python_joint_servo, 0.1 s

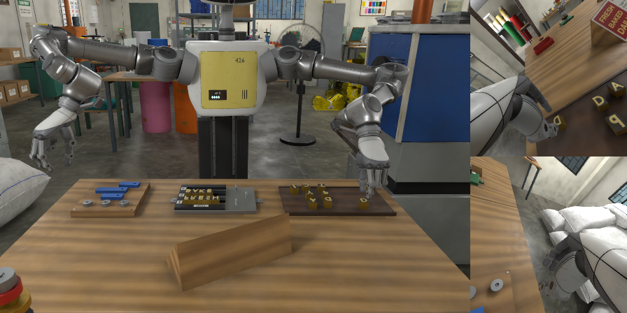R joints 57 99 -61 111 -118 75 -92, 525 -520 133, 0 0 -100, 61 -79 0, 29, tips 15 28 134, 25 73 135, 7 73 135, -11 44 72. L joints 53 72 -68 116 42 -56 65, 659 304 60, 3 0 -100, -99 11 -3, 14, tips 15 -30 134, 17 -72 135, 7 -47 80, -11 -43 71. Torso joints 655. Base. Camera 1478 -184 478, -93 14 -34, 15 99 0
right.servo_j([0.993, 1.724, -1.071, 1.933, -2.059, 1.309, -1.614])
right.gripper.move(0.029)
right.move_thumb(0.015, 0.028, 0.134)
right.move_index(0.025, 0.073, 0.135)
right.move_middle(0.007, 0.073, 0.135)
right.move_ring(-0.011, 0.044, 0.072)
left.servo_j([0.933, 1.253, -1.183, 2.028, 0.727, -0.970, 1.140])
left.gripper.move(0.014)
left.move_thumb(0.015, -0.030, 0.134)
left.move_index(0.017, -0.072, 0.135)
left.move_middle(0.007, -0.047, 0.080)
left.move_ring(-0.011, -0.043, 0.071)
torso.move(0.655)
base.move(0.000, 0.000, 0.000)

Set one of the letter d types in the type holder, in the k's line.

right.move_thumb(0.014, 0.028, 0.134)
right.move_index(0.026, 0.073, 0.135)
left.servo_j([0.928, 1.248, -1.184, 2.022, 0.721, -0.965, 1.140])
left.move_thumb(0.016, -0.030, 0.134)
left.move_ring(-0.011, -0.044, 0.071)
